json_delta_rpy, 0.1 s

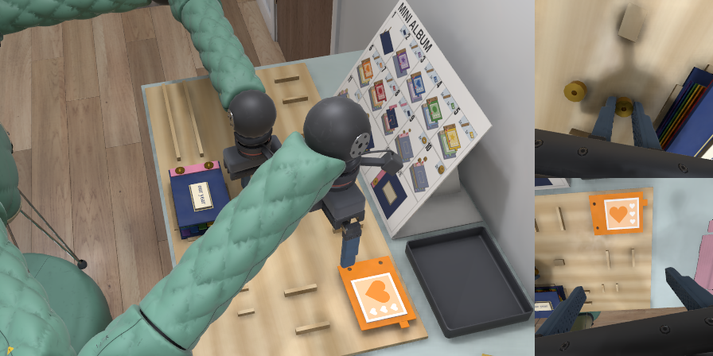R 624 -662 238, 0 0 -100, 0 -100 0, 110. L 620 -353 23, 0 0 -100, -100 2 0, 23. Camera 290 -1255 1065, 25 64 -72, 92 -39 -2

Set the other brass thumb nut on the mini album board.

{"left": {"position": {"x": -0.3, "y": 0.1, "z": 0.5}, "rotation": {"roll": -0.4, "pitch": -0.1, "yaw": -0.5}, "grip": 0.45}}
